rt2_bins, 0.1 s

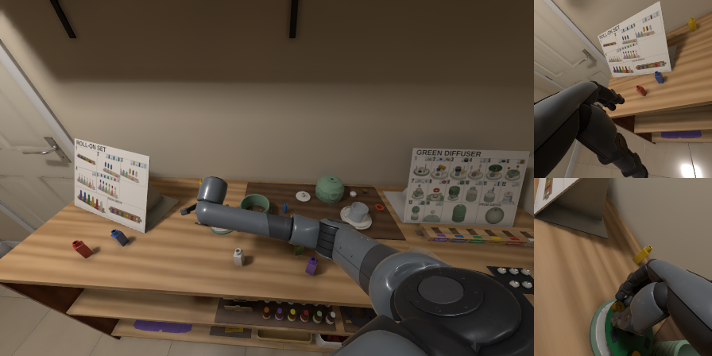R 642 -42 65, -1 -1 -100, 100 7 -1, 20, tips 17 29 124, 25 64 125, 6 65 125, -13 40 67. L 426 427 292, 0 1 -100, -100 0 0, 96, tips 17 13 122, 29 -106 123, 6 -107 125, -18 -107 121. Base. Head -25 38. Camera 128 -38 611, 71 -33 -62, -43 -90 0

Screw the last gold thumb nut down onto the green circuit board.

0 128 128 128 128 128 170 204 128 128 128 128 128 128 128 128 128 128 128 128 128 128 128 128 128 128 0 128 128 128 128 128 128 128 128 128 128 128 128 128 128 128 128 128
